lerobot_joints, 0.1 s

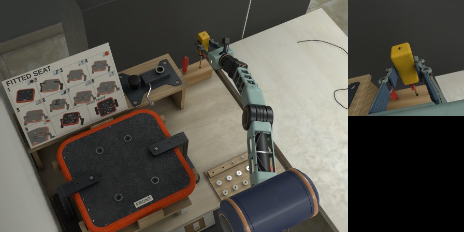R joints 29 79 8 41 99 23 62, 902 -298 252, 93 0 -36, 1 -100 0, 41. Torso joints 409. Base. Camera -265 526 1865, 46 -27 -84, -47 -88 3
{"j1.pos": 29.0, "j2.pos": 79.2, "j3.pos": 8.1, "j4.pos": 41.3, "j5.pos": 99.0, "j6.pos": 22.7, "j7.pos": 61.7, "grip.pos": 30, "t1.pos": 408.8, "forward.pos": 0.0, "left.pos": 0.0, "turn_left.pos": 0.0}

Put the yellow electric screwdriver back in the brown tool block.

{"j1.pos": 29.2, "j2.pos": 80.3, "j3.pos": 8.9, "j4.pos": 40.7, "j5.pos": 100.3, "j6.pos": 22.7, "j7.pos": 59.4, "grip.pos": 20, "t1.pos": 409.0, "forward.pos": 0.0, "left.pos": 0.0, "turn_left.pos": 0.0}
